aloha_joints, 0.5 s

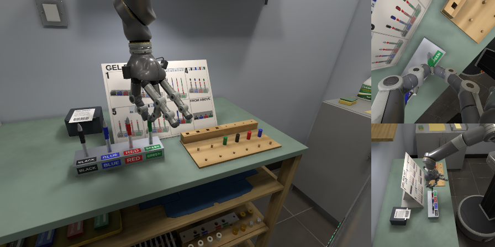R joints -21 52 -35 90 15 63 121, 645 -44 147, -8 -2 -100, -96 -28 8, 5, tips 0 -17 176, 30 125 157, 0 11 177, -30 125 157. Torso joints 868. Camera 169 194 389, 69 -56 -46, -62 -79 3
[-0.363, 0.900, -0.617, 1.569, 0.261, 1.101, 2.118, 0.03, 0.000, -0.017, 0.176, 0.030, 0.125, 0.157, 0.000, 0.011, 0.177, -0.030, 0.125, 0.157, 0.868]

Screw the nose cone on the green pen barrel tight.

[-0.428, 0.965, -0.770, 1.569, 0.447, 1.210, 2.722, 0.00, 0.000, -0.004, 0.171, 0.030, 0.125, 0.157, 0.000, -0.007, 0.169, -0.030, 0.125, 0.157, 0.867]
